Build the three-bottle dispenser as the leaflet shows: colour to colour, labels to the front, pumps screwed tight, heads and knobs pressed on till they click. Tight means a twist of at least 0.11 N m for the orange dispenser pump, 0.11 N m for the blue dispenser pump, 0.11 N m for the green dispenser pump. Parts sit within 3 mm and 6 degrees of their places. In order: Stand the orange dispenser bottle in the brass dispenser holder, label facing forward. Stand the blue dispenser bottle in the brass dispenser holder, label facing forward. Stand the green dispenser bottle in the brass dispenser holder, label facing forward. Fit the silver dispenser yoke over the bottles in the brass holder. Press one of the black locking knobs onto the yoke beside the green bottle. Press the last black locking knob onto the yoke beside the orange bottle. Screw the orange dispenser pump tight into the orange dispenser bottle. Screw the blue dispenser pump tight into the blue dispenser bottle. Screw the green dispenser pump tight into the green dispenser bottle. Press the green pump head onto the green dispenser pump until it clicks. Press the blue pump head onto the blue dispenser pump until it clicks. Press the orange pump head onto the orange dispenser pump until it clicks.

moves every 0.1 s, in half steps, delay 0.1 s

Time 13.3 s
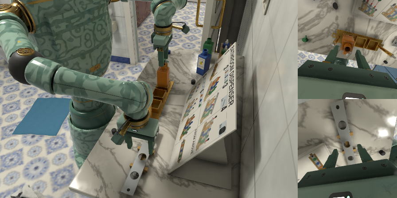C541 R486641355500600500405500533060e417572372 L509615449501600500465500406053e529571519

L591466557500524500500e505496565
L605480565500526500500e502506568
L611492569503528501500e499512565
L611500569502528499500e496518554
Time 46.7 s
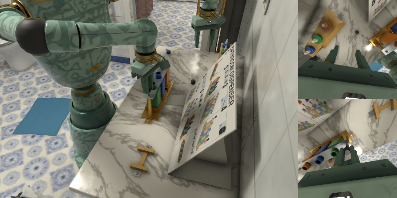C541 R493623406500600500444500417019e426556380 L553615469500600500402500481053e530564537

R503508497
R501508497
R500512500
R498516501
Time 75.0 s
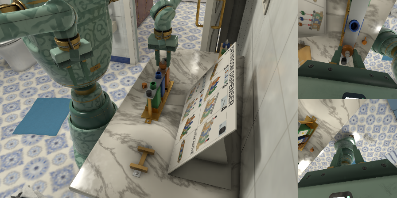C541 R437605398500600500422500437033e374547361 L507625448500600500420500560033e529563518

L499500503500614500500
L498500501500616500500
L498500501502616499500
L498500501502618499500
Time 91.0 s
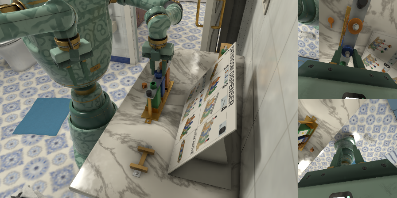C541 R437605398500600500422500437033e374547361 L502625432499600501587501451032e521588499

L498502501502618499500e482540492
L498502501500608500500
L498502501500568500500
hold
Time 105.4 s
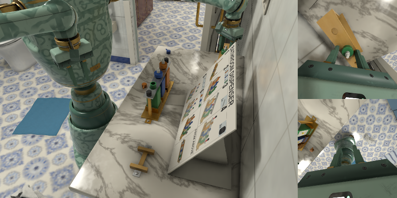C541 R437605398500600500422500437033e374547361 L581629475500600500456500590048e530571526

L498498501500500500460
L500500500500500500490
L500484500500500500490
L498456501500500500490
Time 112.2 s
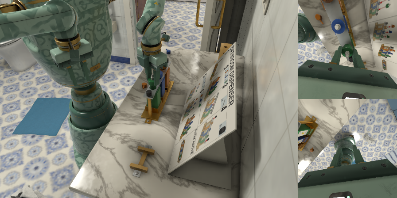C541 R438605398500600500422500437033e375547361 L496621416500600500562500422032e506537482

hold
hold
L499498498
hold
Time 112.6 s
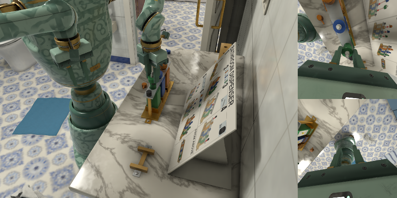C541 R437605398500600500422500437033e374547361 L496619416500600500562500422032e506536482

L498498501
hold
hold
L499506498
L497512497
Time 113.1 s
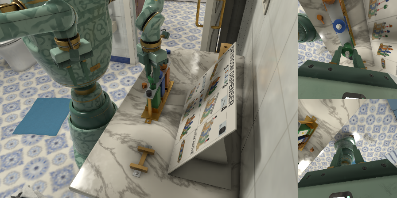C541 R437605398500600500422500437033e374547361 L496619416500600500562500422032e506536482

L497514499
L501512502
L504510505
L504510505
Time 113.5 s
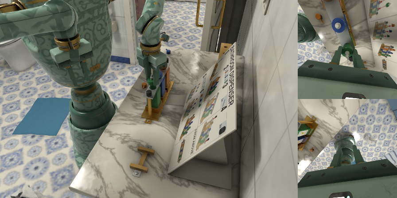C541 R437605398500600500422500437033e374547361 L496622415500600500562500422032e506538481

L502508504
L499512503
L500514500
hold
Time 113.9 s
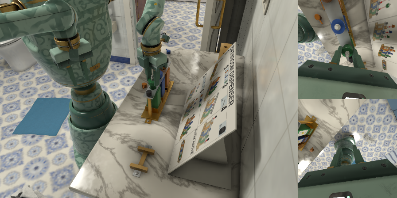C541 R437605398500600500422500437033e374547361 L496624416500600500562500422032e506539481

hold
hold
hold
hold
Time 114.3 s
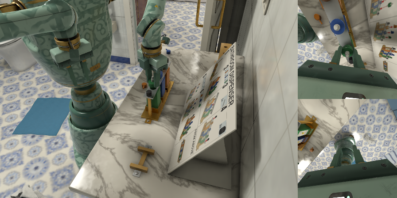C541 R437605398500600500422500437033e374547361 L496624416500600500562500422032e506539481

L498502501502548499500
L498502501501598497500e518526506
L501502502502618499500
L501502502502618499500
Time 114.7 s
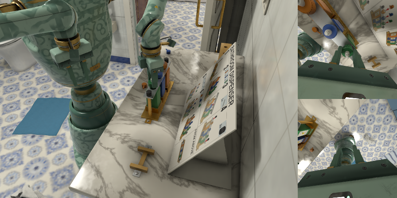C541 R437605398500600500422500437033e374547361 L496624415500600500510500401032e509543482

L500502500502616499500
L500502500502616499500
L500502500502618499500
L500502500502618499500
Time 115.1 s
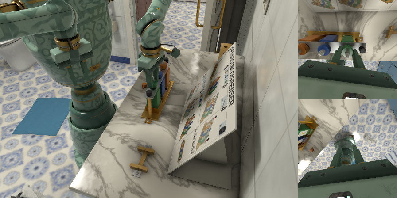C541 R437605398500600500422500437033e374547361 L496624415500600500423500436032e513552484

L501502502502620499500
L501502502502618499500
L501502502502616499500
L499502503502618499500
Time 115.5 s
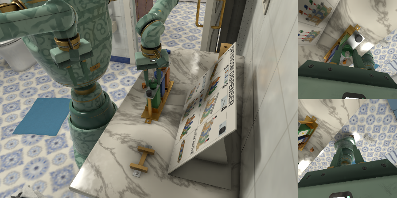C541 R437605398500600500422500437033e374547361 L496624415500600500400500507032e516560485

L499502503501618497500
L499504503501620497500
L501504502502618499500
L501504502502618499500
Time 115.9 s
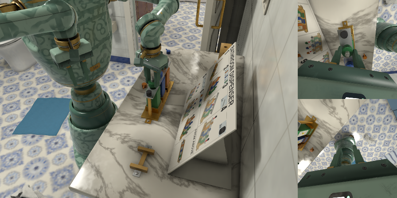C541 R437605398500600500422500437033e374547361 L496624415500600499441500581032e516567485

L501502502502618499500
L501502502502616499500
L499502503502618499500
L499502503500618500500
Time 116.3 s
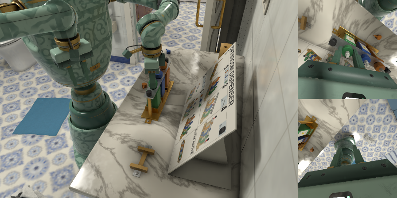C541 R437605398500600500422500437033e374547361 L496624415499600500524500597032e516574485

L499502503500620500500
L501502502502618499500
L501502502502616499500
L501502502502616499500
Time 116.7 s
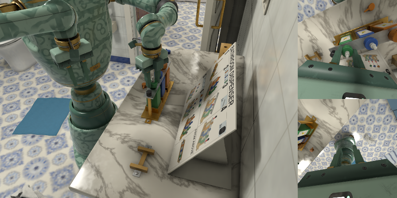C541 R437605398500600500422500437033e374547361 L496625415499600500590501544032e514581485

L501502502502620499500
L501502502502618499500
L501502502502618499500
L501502502502618499500
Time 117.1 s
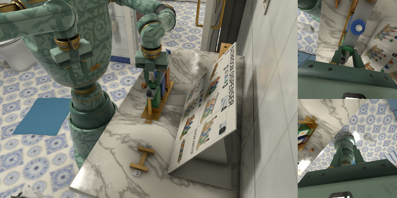C541 R437605398500600500422500437033e374547361 L496625415500600500591500459032e512587484

L501502502502618499500e482538492
L500502500502610499500
L498502501502570499500
L499502503500526500500
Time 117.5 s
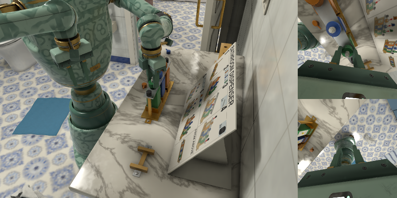C541 R437605398500600500422500437033e374547361 L496625415500600500541500409032e509593483

hold
hold
hold
L500500500500500500500
hold
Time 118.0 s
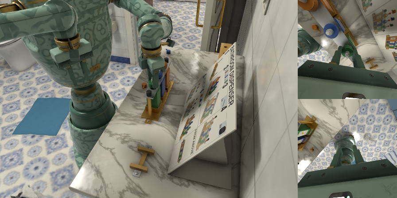C541 R437605398500600500422500437033e374547361 L496625415500600500539500408032e509594483

hold
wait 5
L500500500500500500512
hold
hold
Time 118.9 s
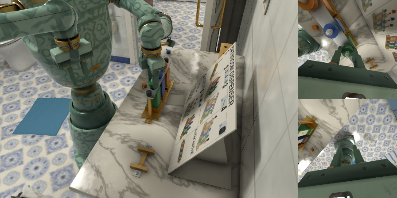C541 R437605398500600500422500437033e374547361 L496625415500600500539500408044e508594483

hold
L499498503500490500500
L499500503500448500500
L499500503500406500500
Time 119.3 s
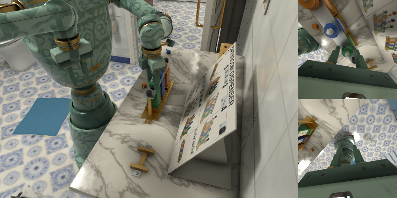C541 R437605398500600500422500437033e374547361 L496625416500600500561500421044e509592483

L498500501500386500500
L498498501500384500500
L498498501497386499500e513474505
L501498502497384499500
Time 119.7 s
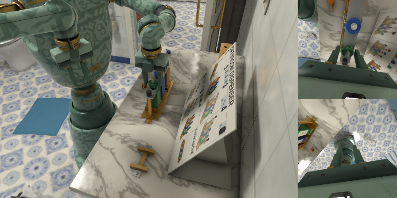C541 R437605398500600500422500437033e374547361 L496625416500600500600500495044e513585484

L501500502498384501500
L500498500498386501500
L498498501498384501500
L498498501500386500500
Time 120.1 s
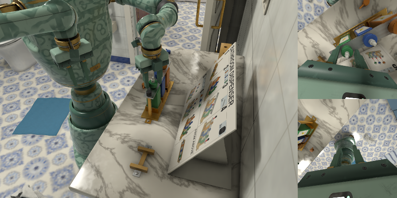C541 R437605398500600500422500437033e374547361 L496625416500600500569500573044e515578485

L498498501500384500500
L497498499498384501500
L500498500498386501500
L500498500500386500500
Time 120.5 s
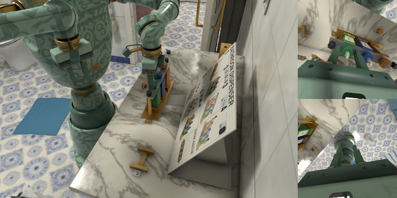C541 R437605398500600500422500437033e374547361 L496625415500600500500500600044e516571485

L500498500500386500500
L498498501498386501500
L500498500498384501500
L500498500498386501500
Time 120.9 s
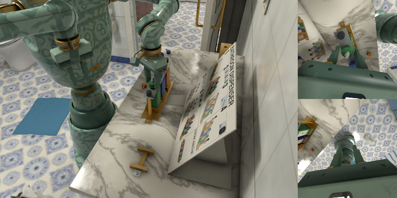C541 R437605398500600500422500437033e374547361 L496625415500600499417500556044e516564485

L500498500500386500500
L500498500500386500500
L498498501498386501500
L501498502498384501500
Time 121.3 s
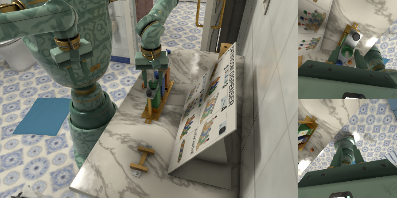C541 R437605398500600500422500437033e374547361 L496625415500600500404500474044e515556484

L501498502498386501500
L500498500500386500500
L498498501500384500500
L498498501498384501500
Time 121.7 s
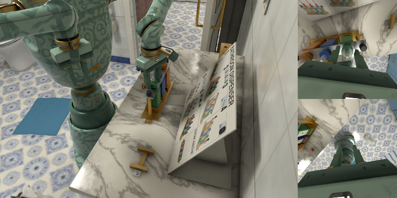C541 R437605398500600500422500437033e374547361 L496625415501600501448501414044e512549483

L499498503498386501500
L501498502498398501500
L500498500500440500500
L498498501500480500500
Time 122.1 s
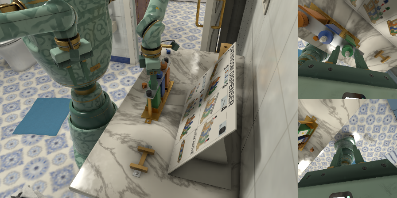C541 R437605398500600500422500437033e374547361 L496625415500600501515500401044e509543482

hold
hold
hold
L500500500500500500460
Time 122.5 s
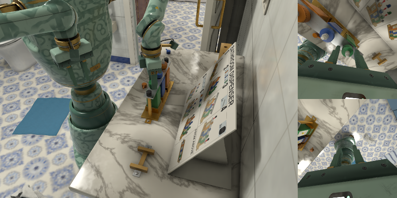C541 R437605398500600500422500437033e374547361 L496625416500600500516500401044e509543482

L500500500500500500460
L498500501500500500464
hold
hold
L501500502500530500500
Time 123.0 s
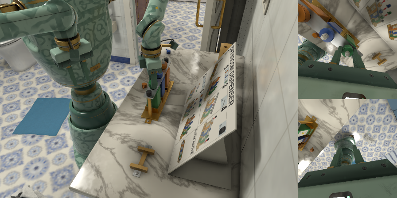C541 R437605398500600500422500437033e374547361 L496625415500600500516500401033e509543482

L501500502500578500500
L501500502502606499500
L500500500502616499500
L498500501502616499500
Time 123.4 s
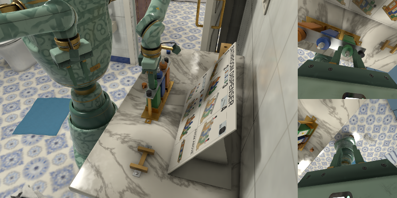C541 R437605398500600500422500437033e374547361 L496625415500600500458500409033e513550483

L498500501502614499500
L500500500502616499500
L501500502502618499500
L501502502502616499500
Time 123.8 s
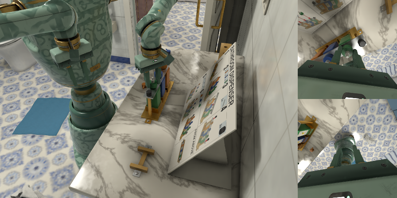C541 R437605398500600500422500437033e374547361 L496625415500600500404500474033e515558485

L499502503501616497500
L498502501501616497500
L498502501501616497500
L500502500502616499500
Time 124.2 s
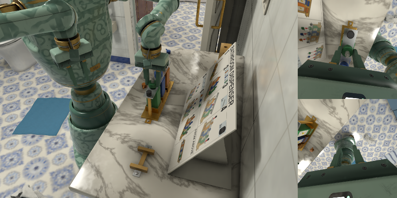C541 R437605398500600500422500437033e374547361 L496625415500600499418500557033e516566485

L501502502502616499500
L499502503501616497500
L499502503499618498500
L498502501500616500500
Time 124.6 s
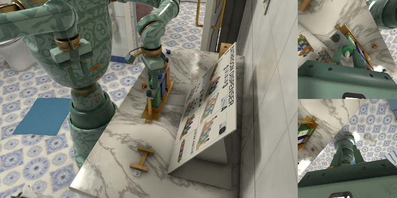C541 R437605398500600500422500437033e374547361 L496625415500600500490500600033e516573486

L498502501502616499500
L498502501502616499500
L499502503502616499500
L499502503502616499500
